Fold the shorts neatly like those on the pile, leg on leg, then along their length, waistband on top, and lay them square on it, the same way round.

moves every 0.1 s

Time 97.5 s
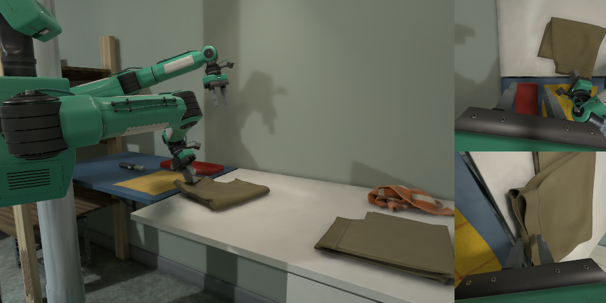C511 R464589542541582459558443443026e463512479 L492514585522597493432510428050e390490585

R496496502501500501500
R495493503502500502500
R494490504503500503504
R494486505504500503500
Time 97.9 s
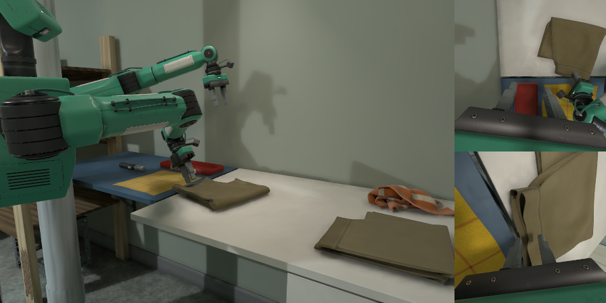C511 R462586544538584462560446441030e463511479 L492514585522597493432510428050e390490585

R495483504504500503503
R497480502505500505500e507487492
R499479499507500507504
R502475496508500508500
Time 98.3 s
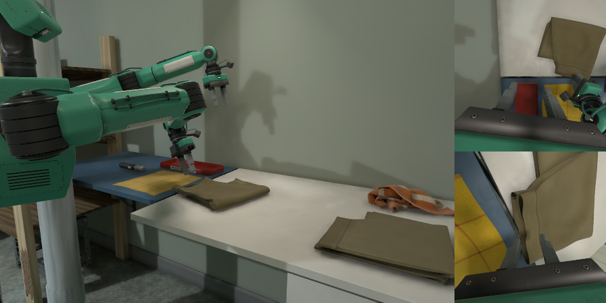C511 R461577545531590470564457437037e467505476 L492514585522597493432510428050e390490585

R504472494508500509503
R507468492509500509500
R508469491508500508500
R505480494505500505500
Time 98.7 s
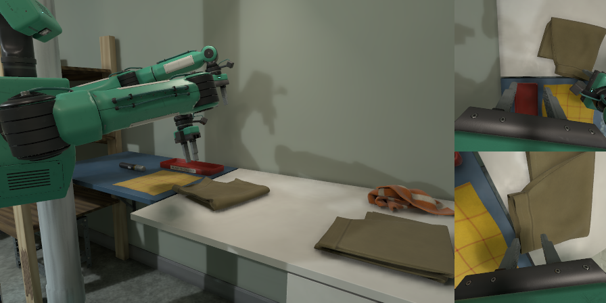C511 R464564542519596482569473432040e477499464 L492514584522597493432510428050e390490585

R501492497
hold
hold
hold
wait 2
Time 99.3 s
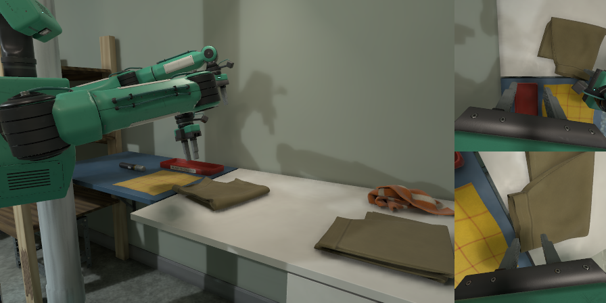C511 R464564542519597482569474432040e478499463 L492514585522597493432510428050e390490585

R500500498
hold
hold
hold
R500499498500501500500 L500499497
